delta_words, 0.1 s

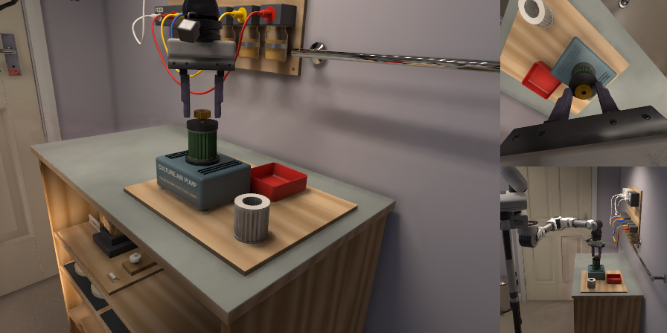R -82 123 615, 0 100 0, -99 0 -13, 44. Camera 294, 1 35 94, 100 -4 0

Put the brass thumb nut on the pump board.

R cw 22 close 40
